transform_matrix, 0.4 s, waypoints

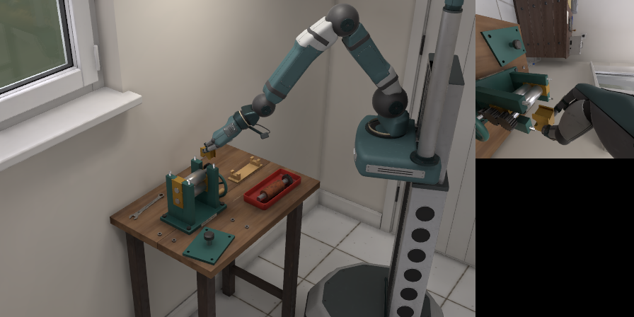R 629 201 242, 66 -30 -69, 41 91 -1, 11, tips 16 28 124, 15 65 125, 7 45 63. Base. Camera 168 1896 1266, 18 -84 -52, -98 -21 0
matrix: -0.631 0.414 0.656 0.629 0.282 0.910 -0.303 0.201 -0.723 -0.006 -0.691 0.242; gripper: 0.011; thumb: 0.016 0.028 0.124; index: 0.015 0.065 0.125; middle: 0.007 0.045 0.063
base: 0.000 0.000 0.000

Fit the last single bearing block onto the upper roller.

matrix: -0.625 0.424 0.655 0.643 0.289 0.906 -0.310 0.199 -0.725 -0.004 -0.689 0.219; gripper: 0.000; thumb: 0.018 0.056 0.114; index: 0.020 0.038 0.114
